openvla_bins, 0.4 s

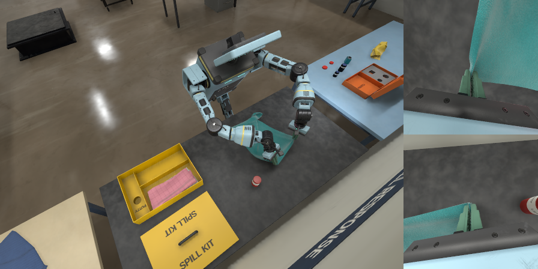R 465 177 1142, 44 74 50, -69 64 -34, 4. L 633 20 1226, 15 65 75, -70 -46 54, 5. Base. Camera 1973, -6 -53 -85

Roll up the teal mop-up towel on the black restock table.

112 84 65 103 152 127 11 121 91 59 96 158 126 12 128 128 128
